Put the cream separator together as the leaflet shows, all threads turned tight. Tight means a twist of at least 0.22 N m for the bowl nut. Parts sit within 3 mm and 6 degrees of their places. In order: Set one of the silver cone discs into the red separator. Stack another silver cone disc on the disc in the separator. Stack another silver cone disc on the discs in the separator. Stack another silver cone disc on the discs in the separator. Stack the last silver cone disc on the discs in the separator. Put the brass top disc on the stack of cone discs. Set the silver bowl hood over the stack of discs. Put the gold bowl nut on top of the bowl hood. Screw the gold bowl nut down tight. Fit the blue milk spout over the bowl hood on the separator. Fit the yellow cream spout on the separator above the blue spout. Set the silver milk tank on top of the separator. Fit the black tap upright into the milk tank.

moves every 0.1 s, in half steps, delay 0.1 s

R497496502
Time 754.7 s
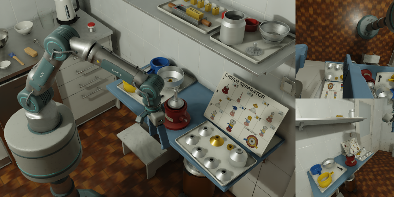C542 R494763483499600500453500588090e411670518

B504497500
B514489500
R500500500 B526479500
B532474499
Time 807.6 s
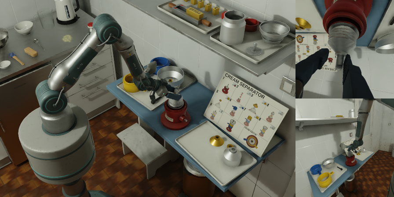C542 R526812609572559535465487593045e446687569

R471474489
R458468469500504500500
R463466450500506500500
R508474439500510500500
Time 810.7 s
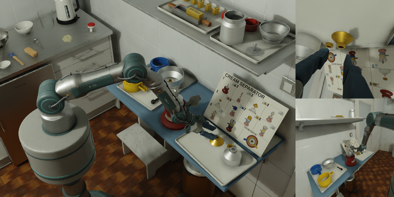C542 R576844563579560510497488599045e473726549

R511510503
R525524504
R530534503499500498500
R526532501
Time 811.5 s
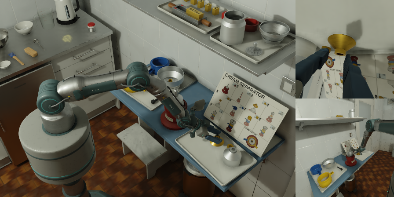C542 R584853563579560510497488599045e476738549

hold
R497496502500500500476
hold
hold
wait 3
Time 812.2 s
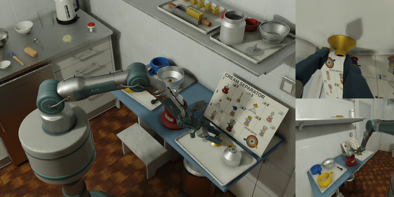C542 R584854563579560510497488599045e476739549

hold
hold
hold
hold
R496476500
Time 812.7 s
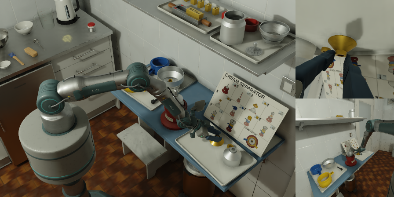C542 R584854563579560510497488599029e476739549

R493452504
R482424513500498500500
R468410524500496500500
R454408536500494500500
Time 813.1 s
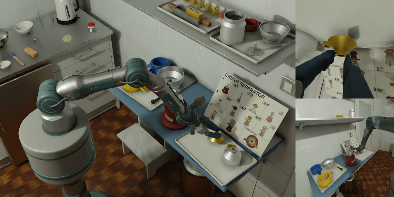C542 R582845564579560510496488599029e474730550

R441418546500492500500
R437422551499492498500
R437422551500492500500
R437422551500490500500
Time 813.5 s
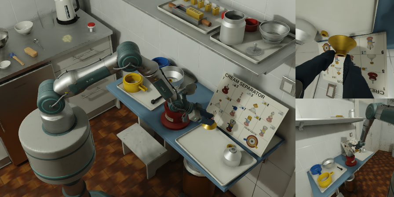C542 R571827573579559514491488599029e467710554

R437422551500490500500
R437424551500490500500
R435424552500490500500
R435424552500488500500
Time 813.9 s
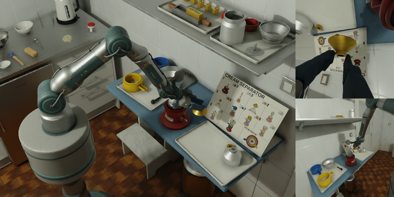C542 R558811584578560520484488598029e456694558

R434426553500488500500
R427438557500488500500
R423452562500486500500
R423472562500486500500
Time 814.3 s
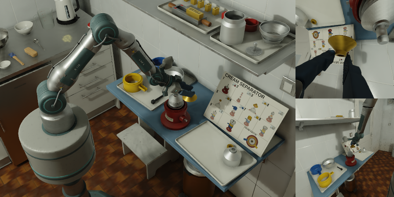C542 R543796596576559526476488596029e442680560

R428490559500486500500
R445500544500488500500
R465502527502492499500
R483500510
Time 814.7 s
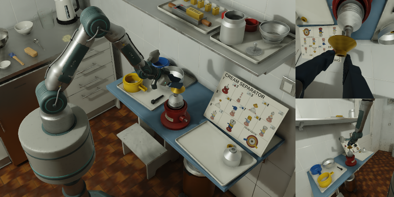C542 R528793608573559533467489594029e435675564

R494498501
hold
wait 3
R498498497
hold
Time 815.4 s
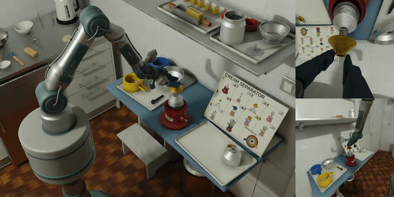C542 R527794609573559535466488593029e434675565

hold
hold
R499512498498500501500
R500528500
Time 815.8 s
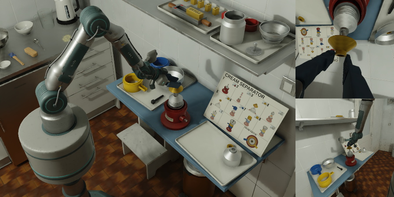C542 R527794609573559534466488593029e434675565

R500534500
R497534499
R496540498
R496546498
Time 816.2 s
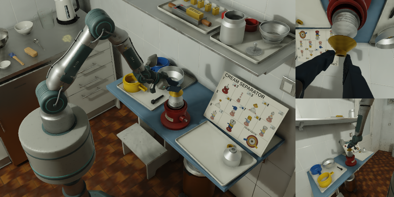C542 R527802609573560534466489593029e439679567

R497536499
R497520499
R497506499
hold
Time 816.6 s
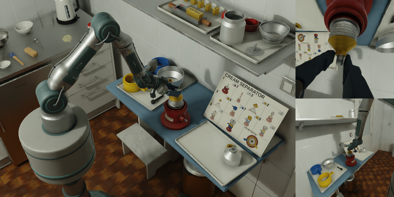C542 R527810609573560534466489593029e444685569

hold
R499498498500500500516
hold
hold
R497498499
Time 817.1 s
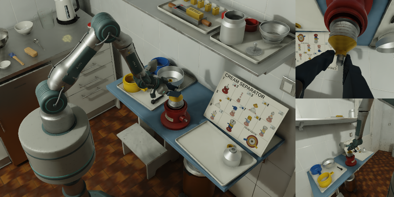C542 R527810609573560534466488593036e444685569

hold
hold
R489492497
R474480495
R461472477500502500500
